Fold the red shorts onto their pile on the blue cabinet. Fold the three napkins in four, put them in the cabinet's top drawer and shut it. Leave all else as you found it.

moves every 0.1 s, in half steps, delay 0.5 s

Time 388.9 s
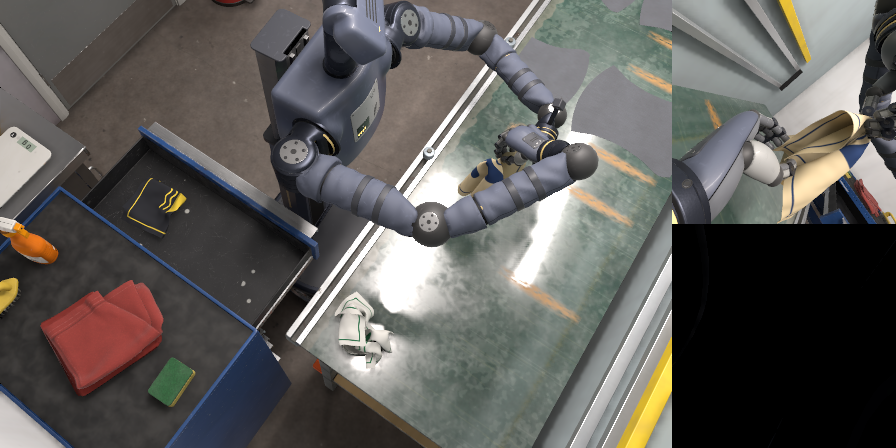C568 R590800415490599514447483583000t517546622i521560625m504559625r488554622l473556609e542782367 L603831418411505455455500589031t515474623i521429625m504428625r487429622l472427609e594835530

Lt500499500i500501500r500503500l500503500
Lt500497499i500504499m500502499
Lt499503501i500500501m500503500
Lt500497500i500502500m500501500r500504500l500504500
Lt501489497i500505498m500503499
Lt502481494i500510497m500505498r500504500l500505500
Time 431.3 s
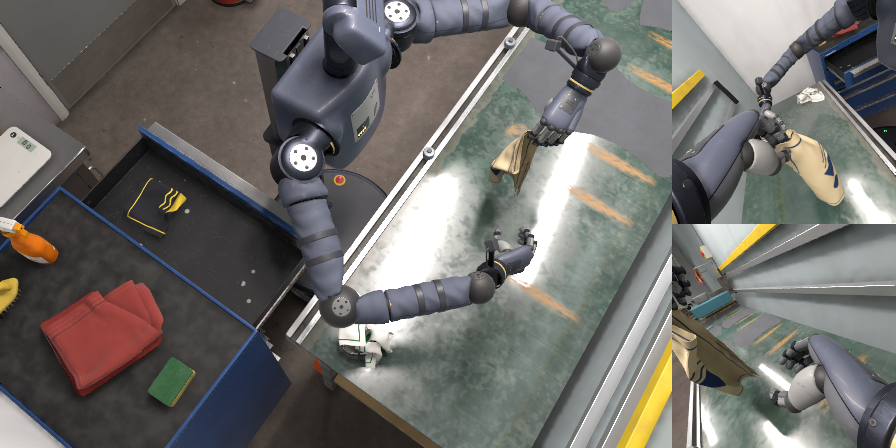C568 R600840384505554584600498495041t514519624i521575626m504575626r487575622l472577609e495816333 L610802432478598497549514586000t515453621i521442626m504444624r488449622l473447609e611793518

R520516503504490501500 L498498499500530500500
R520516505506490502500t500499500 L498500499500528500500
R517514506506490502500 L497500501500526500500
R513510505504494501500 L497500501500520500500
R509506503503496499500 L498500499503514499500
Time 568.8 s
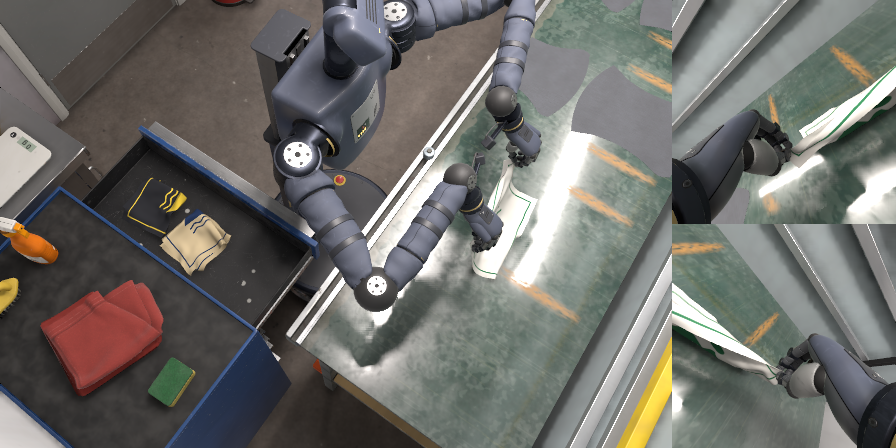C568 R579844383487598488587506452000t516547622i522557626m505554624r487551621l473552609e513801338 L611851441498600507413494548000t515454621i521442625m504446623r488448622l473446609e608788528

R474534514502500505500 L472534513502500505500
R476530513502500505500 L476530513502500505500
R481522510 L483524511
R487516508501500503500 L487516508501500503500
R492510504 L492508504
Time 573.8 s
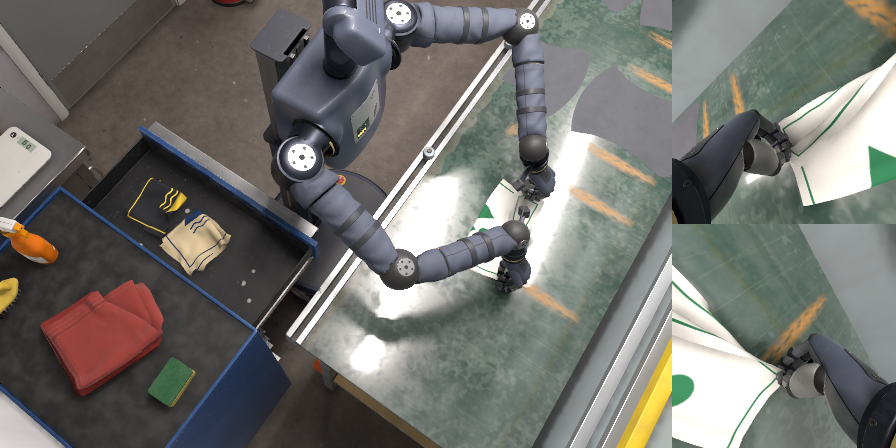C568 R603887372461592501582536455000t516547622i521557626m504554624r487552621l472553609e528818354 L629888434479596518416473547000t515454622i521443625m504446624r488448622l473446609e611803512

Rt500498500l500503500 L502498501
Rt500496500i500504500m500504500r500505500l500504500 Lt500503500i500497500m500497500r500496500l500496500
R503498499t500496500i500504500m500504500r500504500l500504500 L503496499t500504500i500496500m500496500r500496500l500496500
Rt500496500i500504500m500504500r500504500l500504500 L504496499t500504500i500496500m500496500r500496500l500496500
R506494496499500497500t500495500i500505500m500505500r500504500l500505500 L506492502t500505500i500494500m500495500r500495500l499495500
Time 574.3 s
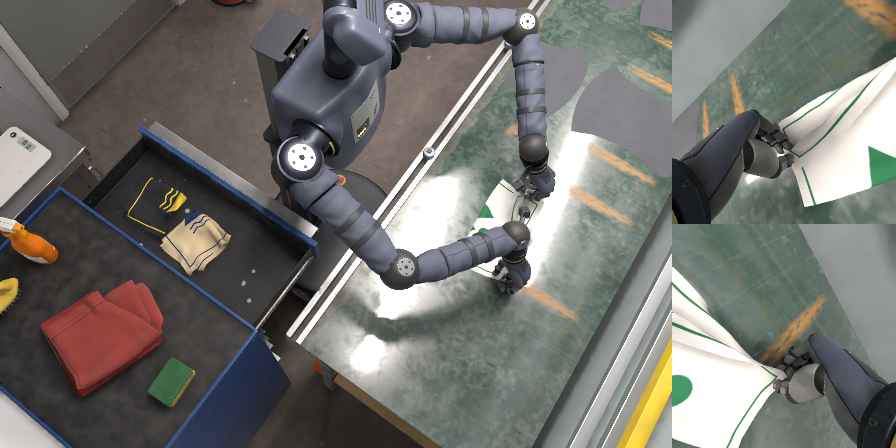C568 R604887372461592501582536455009t515534625i521558625m504559625r487559621l473560609e528818354 L629888434479596518416473547006t515463624i521443626m504442625r488442622l473440609e611803512

R506490494m500504500r500504500 L509488505i500496500
R506486494499500496500t500495500i500505500m500506500r500505500l500505500 L511482506499500497500t500505500i500495500m500495500r500494500l500495500e500484511
R506482496498498493500m500504500 L510478508497500497500r500497500
R504474495500492487500t500495500i500505500m500505500r500505500l500506500 L506472513494500494500t500505500i500496500m500496500r500496500l500496500
R501466498504484482500l500504500 L505464517490498492500i500497500m500497500r500497500l500497500
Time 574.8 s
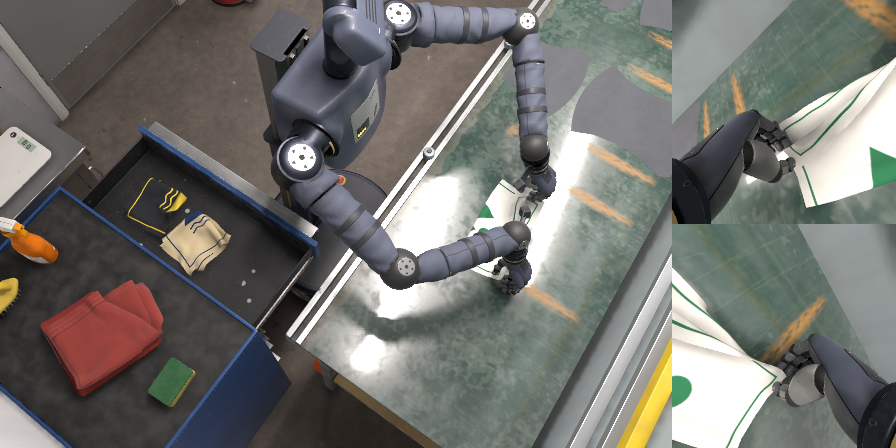C568 R604887372461592501582536455019t515530624i521564625m504563625r487564621l473566609e528818355 L630887434479596518416473547018t515470624i521437625m504437625r488436622l473434609e611803512

R498458499505482480500t500495500i500505500m500505500r500505500l500505500 L504460518490498492500t500503500i500497500m500497500r500497500l500497500
R497456501505482480500 L504460518490500492500t500502500r500498500
R499462502505486485500t501496500i500504500m500503500r500503500l500503500 L503466516492500493500m500498500
R500472500503490491500r500502500e483484481 L502474513495500496500m500499500r500499500
R500484500m500501500e494488492
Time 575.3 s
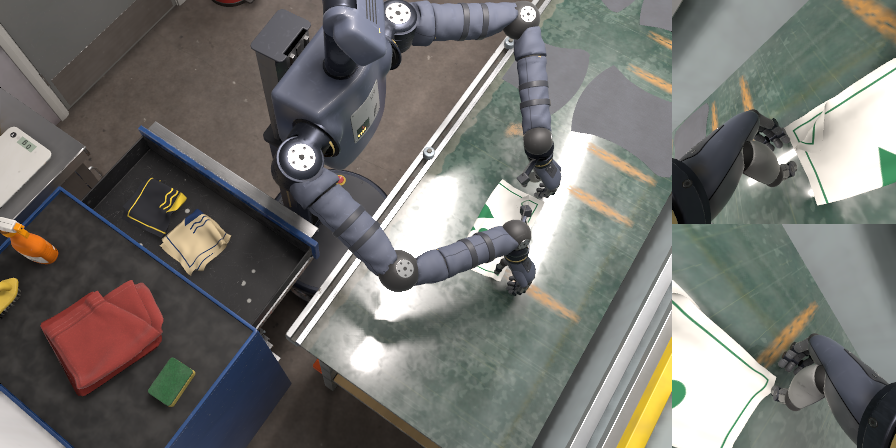C568 R606884371465594500584531456030t515524624i521569625m504570625r487570621l473572609e526817352 L632883436480597516415475547030t515475624i521431625m504431625r488430622l473428609e611799516

Rt500499500 L499496502
L500500500500500500500
R500502500
L500500500
hold
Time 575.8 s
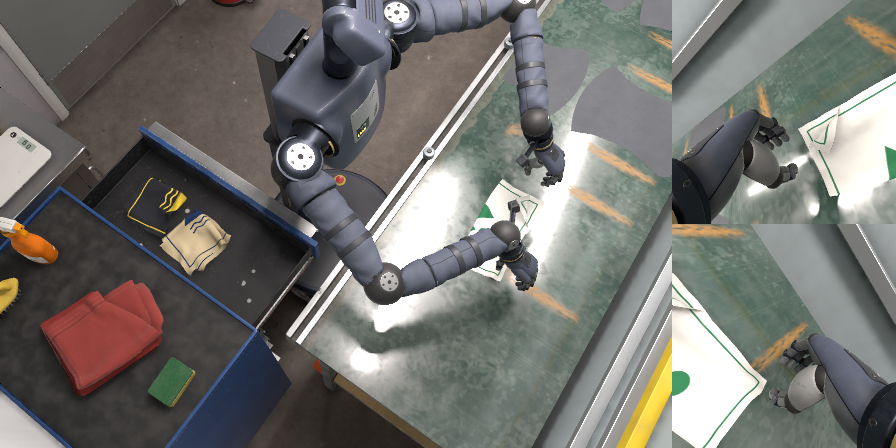C568 R606874371481598500594518470042t515519624i521576625m504575625r487576622l472578609e519813344 L633873440488599507414486548037t515479624i521427625m504427625r488427622l473425609e609796526

R501498503501498498500t500499500m500501500r500501500l500501500 L501498503498500499500
R501494504501492498500 L502496507
R500488511501486498500t500498500i500502500m500502500r500503500l500503500 L504492512496500501500
R503484516501482496500t500498500m500502500r500502500 L507486517492500499500
R503484520502478494500t500496500i500504500m500504500r500504500l500504500 L507482524490502499500t500501500i500499500l500499500
R502482524504472495500m500503500 L506480525489502500500
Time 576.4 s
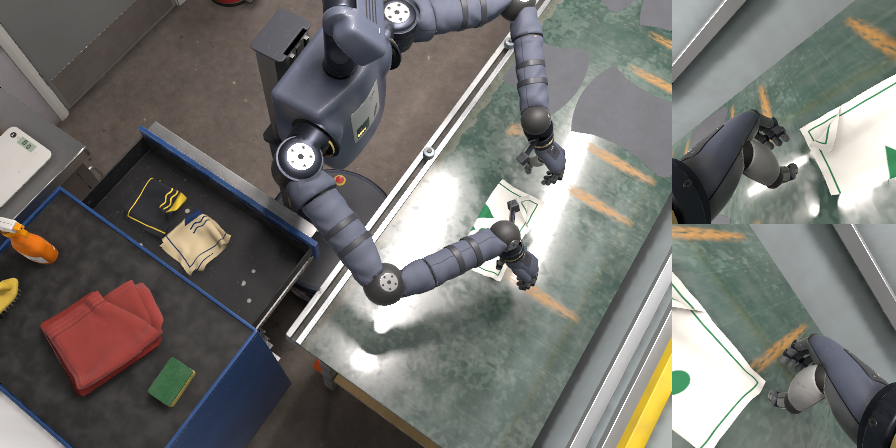C568 R606872371482598500594518471044t515517624i521576625m504576625r487577621l472578609e519813344 L633872440488599507414486548037t515479624i521427625m504427625r487426622l473425609e609796526

R501484526504470495500t500496500i500504500m500504500r500504500l500504500 L508480526487502500500
R502486524503472492500t500497500 L508480526487502500500
R502488524502472494500t500496500i500504500m500504500r500504500l500503500 L506482525487502500500m500499500r500499500
R501490526504470495500l500502500 L505480523487502500500
R501492528504470495500t500495500i500505500m500504500r500504500l501502500 L505480523489502500500e481490536
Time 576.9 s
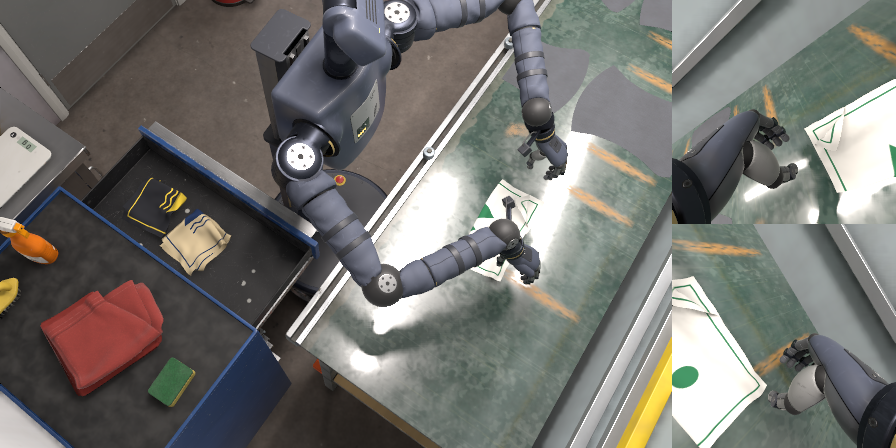C568 R607870373484599499597515482048t515516624i521578625m504578625r487579621l472581609e518812343 L635870443488599502414489549037t515479624i521427625m504427625r487426622l473425609e607796533

R499496527504472495500m500503500l501502500 L505480523490502499500e482488534
R501498528502472494500t500496500i500504500m500504500r500504500l500504499e502500501 L503480522487502500500t501501500i500499500l500499500
R500500530502470494500t500497500e502496501 L503480522489502502500
R499500532504470495500t500496500i500504500m500504500r500504500l500504499e505500504 L503480522489502502500
R499506534503472497500e507510509 L503480522489502502500
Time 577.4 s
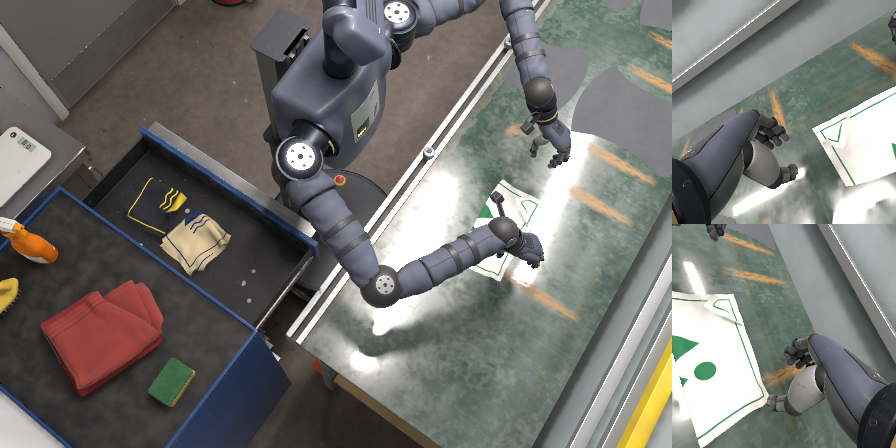C568 R608866381491600498599510513059t515510624i521584625m504584625r487585621l472587609e517812343 L637864450488599490415495552038t514480624i521427625m504426625r487426622l473424609e602795544

R499506534503472499500t500496500i500504500m500504500r500504500l500503499 L502478520489504502500
R498508535503470499500 L500478519488504504500
R497512537503470497500t500496500i500503500m500504500r500504500l500503499 L499480521488504504500
R497514537501470496500 L499480521490504505500
R496518537501470498500t500496500i500504500m500504500r500504500l500503499 L497480520490504505500t500501500m500499500r500499500
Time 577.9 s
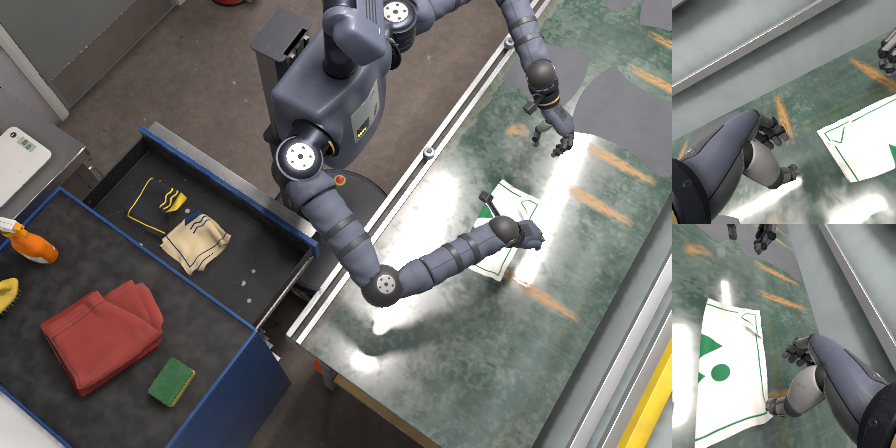C568 R608865389496600498592504540070t515505624i521589625m504589625r487590622l472592608e517813343 L638859456488597480416501554040t515480624i521426626m504426625r487425622l473423609e596793553

R496520535503472499500 L498480518488504504500
R499520532503472497500t500497500i500504500m500503500r500503500l500503499 L498480516488504504500
R500522530503470497500m500502500 L498482516488504504500
R499532527501474498500 L497484514490504503500
R500546523500482500500 L496486511490504503500
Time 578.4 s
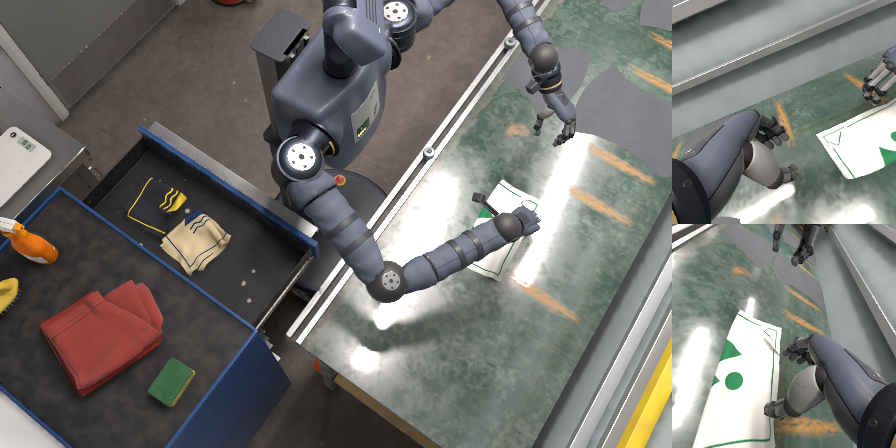C568 R608868399499600499577502564080t515499624i521594625m504594625r487595622l472596607e520816347 L637853461484594470418504556040t515480624i521426626m504426625r487425622l473423609e590792560

R502552518500490500500 L497488508493504502500
R501550509500496500500 L498492506495502502500
R500544500500498500500e500516511 L498494506
R498534499e500510506 L499496504497500501500
R500520500 L497498501
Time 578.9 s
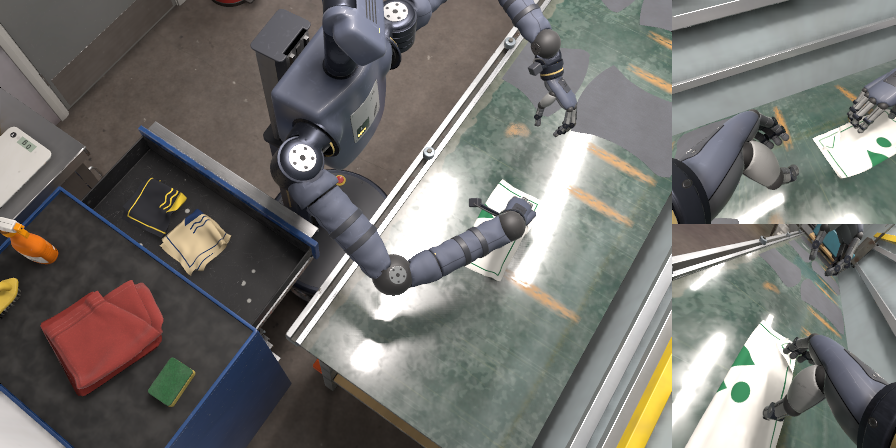C568 R608875407501600501557499582088t515495624i521599625m504598625r487599622l472599605e524821353 L637848465479590461419507559041t515481624i521426626m504425625r487425622l473423609e585792565

R500508500
hold
hold
R500502500i500499500
R500504500
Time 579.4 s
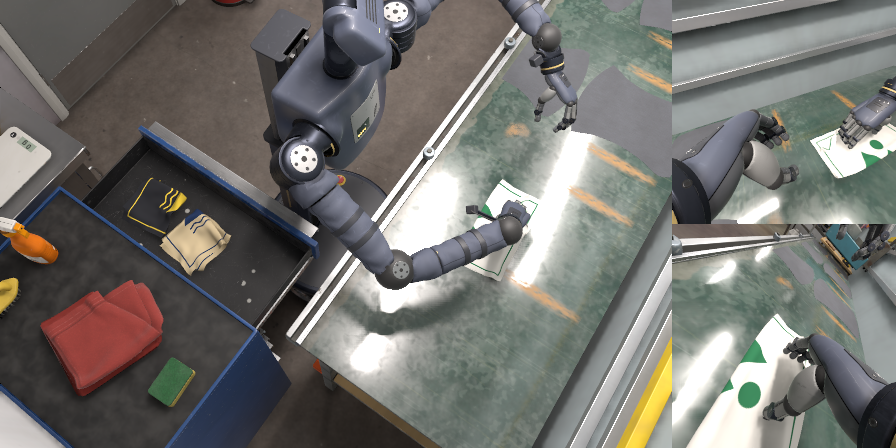C568 R608887410500600501553499585088t515495624i521599625m504598625r487599622l472599605e526827357 L636845467477587457420509560041t515481624i521426626m504425625r487425622l473423609e583793567

R500506500
R500506500
R500506500
R498506499
R498506499
R500506500
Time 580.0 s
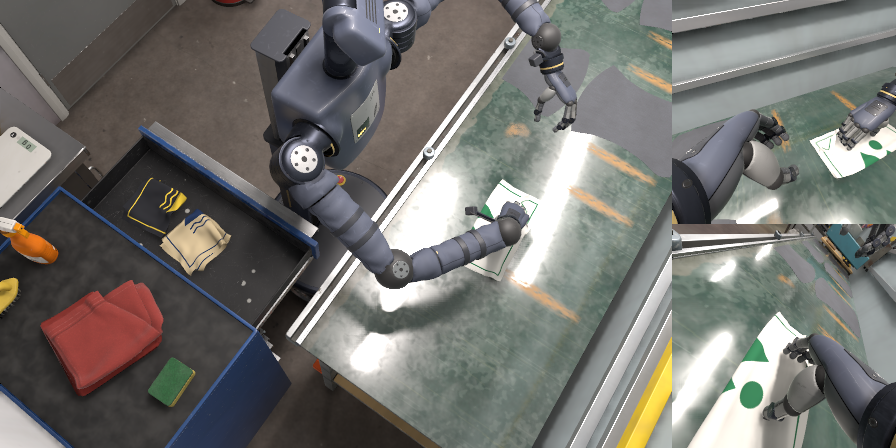C568 R608889410500600501553499585088t515495624i521598625m504598625r487599622l472599605e526828358 L636845467477587457420509560041t515481624i521426626m504425625r487425622l473423609e583793567

R500506500
R500506500
R500508500
hold
hold
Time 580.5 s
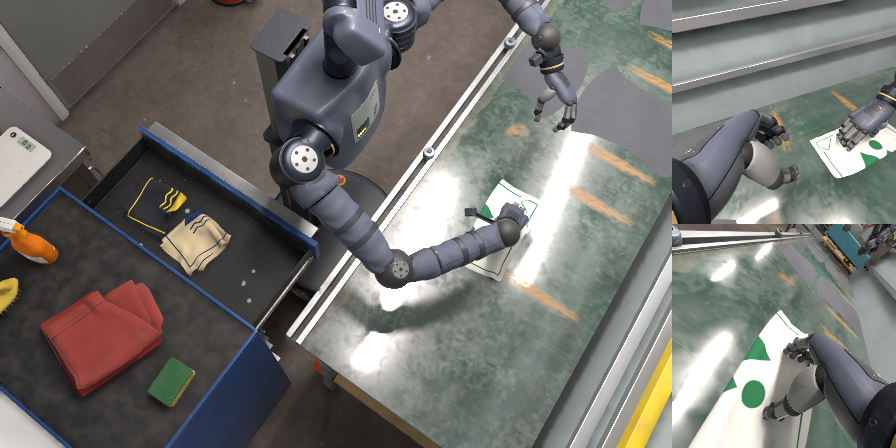C568 R608890410500600501553499585088t515495624i521598625m504598625r487599622l472599605e525829358 L636845467477587457420509560041t515481624i521426626m504425625r487425622l473423609e583793567

R498506499t501501500
Rt500506501i500496501m500498500r500493500l500496502
Rt501517502i500491501m500495500l500494503
Rt501528501i500485501m500492500
R498508499t501527501r500497500
Rt502530497i500486500m500491500r500496500l500497501
R500510500t502517497i500491499m500492500r500493500l500493501
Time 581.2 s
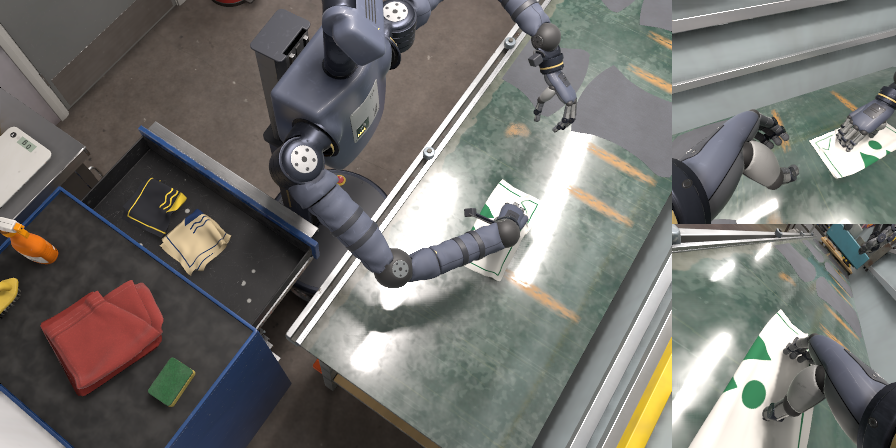C568 R608891410501600501553499585089t515494624i521598625m504598625r487599622l472599605e525829359 L636845467477587457420509560041t515481624i521426626m504425625r487425622l473423609e583793567

R500508500t501508498i500495499m500494500l500495501
Rt500490501i500504500m500501500r500499500l500499500
Rt499478501i500511500m500505500r500504500l500503500
Rt499475501i500513500m500506500r500506500l500505499
Rt499476500i500510499
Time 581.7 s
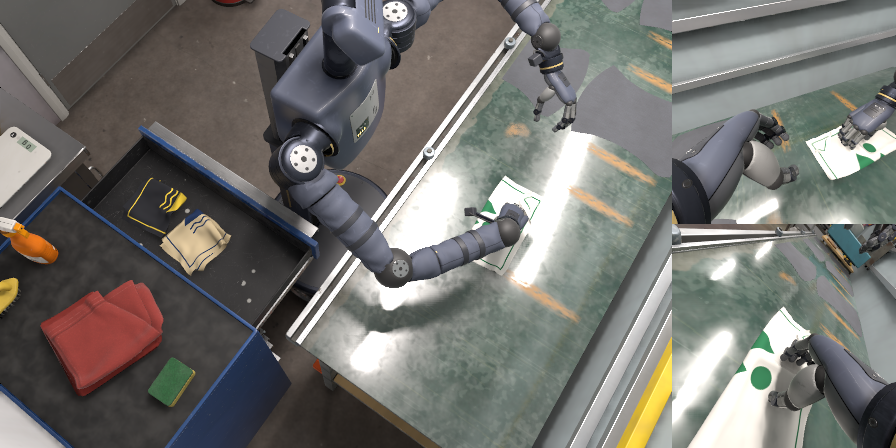C568 R608891410500600500553500585051t515520625i521582626m504589625r487591622l472592608e526828358 L636845467477587457420509560041t515481624i521426626m504425625r487425622l473423609e583793567

Rt500482499
Rt500488499i500501500
hold
R498506499t500506501i500496501m500498501r500493500l500495501
Rt501524500i500489500m500495500l500495501
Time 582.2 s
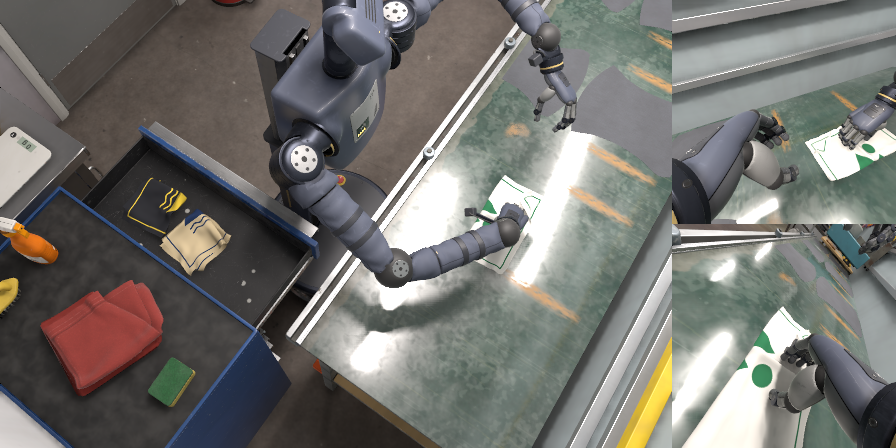C568 R608891410501600501553499585059t515514624i521586626m504588625r487589622l472591609e526829359 L636845467477587457420509560041t515481624i521426626m504425625r487425622l473423609e583793567

Rt502538498i500482500m500491500l500496500
R498508499t503540495i500482499m500490499r500497500l499500499
Rt502530493i500483497m500487498r500491500l499495498
Rt501512497i500487498m500487499r500485500l499489498
R499506497t500501500i500494499m500492500r500488500
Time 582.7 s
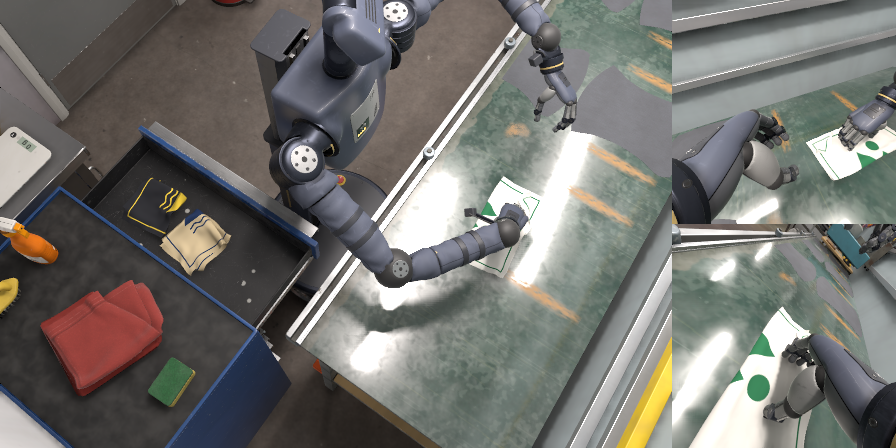C568 R608891410501600501553499585078t515497624i521590625m504589625r487590622l473590609e525829359 L636845467477587457420509560041t515481624i521426626m504425625r487425622l473423609e583793567

Rt499486504i500506501m500502501r500499500l499501499
Rt498475505i500516502m500511502r500509500l500510500
Rt498473504i500518502m500513502r500512500l501510500
Rt499476502i500516501m500511501l501506500
Rt499481500i500508500m500508500l500504500
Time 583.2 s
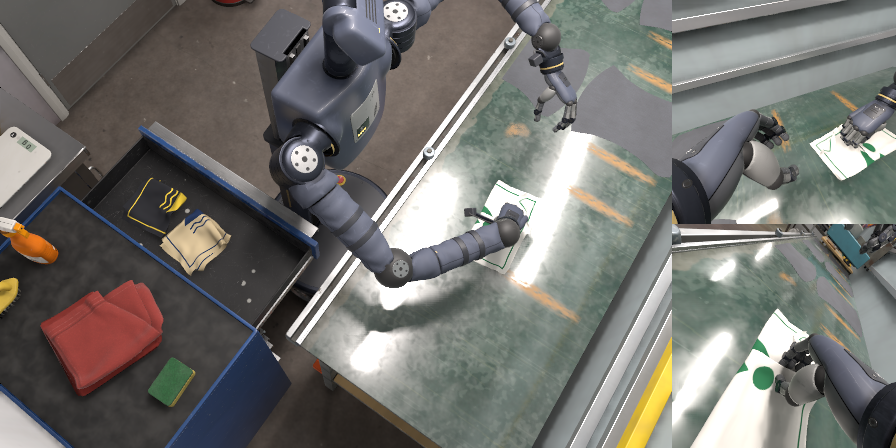C568 R608891410501600501553499585013t517541619i521566623m504573623r487577622l473577610e525829359 L636845467477587457420509560041t515481624i521426626m504425625r487425622l473423609e583793567

Rt500485500i500502500
Rt500489499i500499500
Rt501504500i500498500m500500501r500496500l500496500
Rt502521499i500492500m500495500
Rt503535495i500485499m500492499
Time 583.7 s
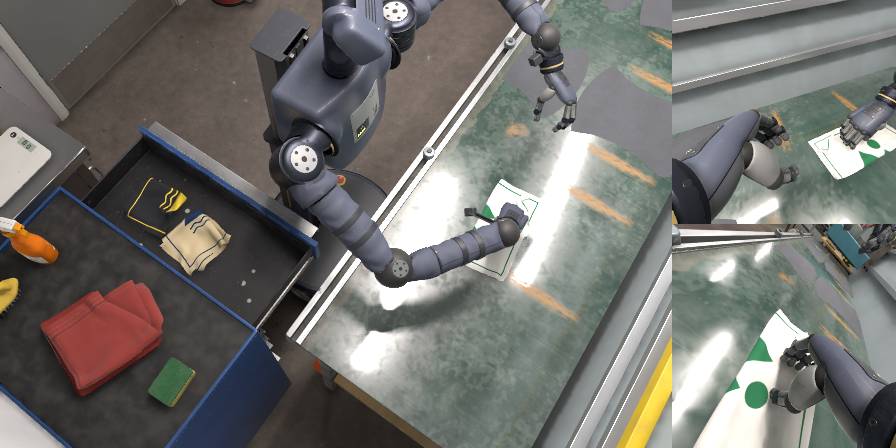C568 R608891410501600501553499585049t515517624i521582625m504581625r487582622l473583609e526829359 L636845467477587457420509560041t515481624i521426626m504425625r487425622l473423609e583793567

Rt503538491i500483497m500490498
Rt502528491i500484497m500489498r500494500l500494500
Rt500510497m500490499r500490500l500491500
R499506497t500499502i500496500m500494501
Rt499487505i500503501m500500501r500498500l500498500
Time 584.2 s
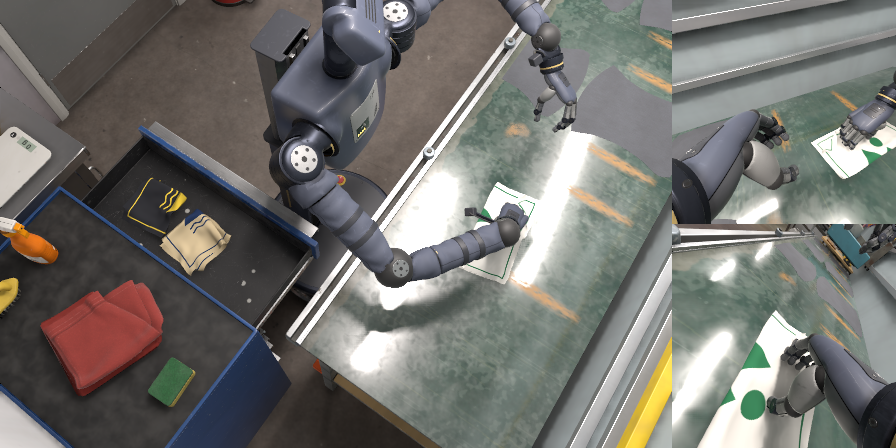C568 R608891410501600501553499585057t515511624i521582625m504584625r487581622l473582609e526829359 L636845467477587457420509560041t515481624i521426626m504425625r487425622l473423609e583793567

Rt498477507i500510502m500505502r500503500l500504500
Rt498475506i500511502m500507502r500505500l500505500
Rt498478504i500512502m500507502
Rt499481502i500508501m500505501
Rt499484501i500503501m500504501
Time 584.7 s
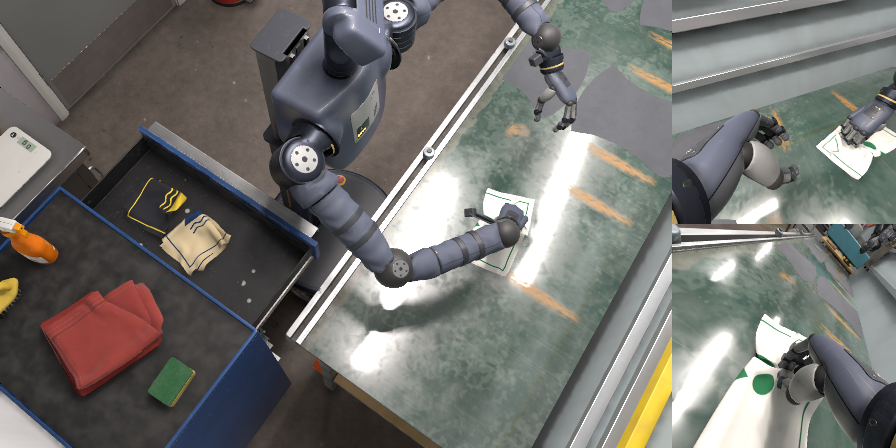C568 R608891410501600501553499585005t517546617i521563623m504568623r487571622l472573609e525829359 L636845467477587457420509560041t515481624i521426626m504425625r487425622l473423609e583793567

Rt500487500i500499500m500502500
Rt501504500m500499500r500496500l500496500
Rt502523497i500492499m500495499
R499508497t503537492i500486497m500492498
R498508499t504538488i500483496m500491497
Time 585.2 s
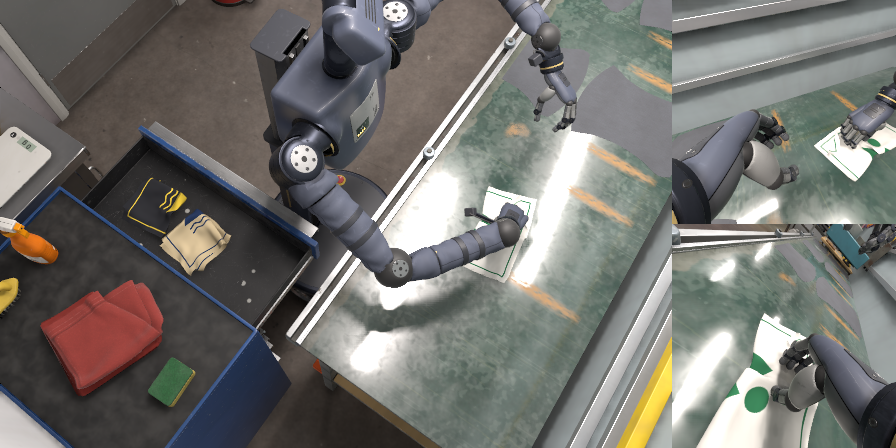C568 R608891410501600501553499585039t515522624i521576625m504575625r487575622l472577609e526829359 L636845467477587457420509560041t515481624i521426626m504425625r487425622l473423609e583793567

Rt503526490i500485496m500491498r500496500l500496500
R498506499t501508497i500492498m500493499r500494500l500494500
Rt499497503i500497500m500497501r500494500l500494500
R498506499t499493504i500499501r500495500l500495500
Rt499491504i500500501m500499501r500496500l500496500
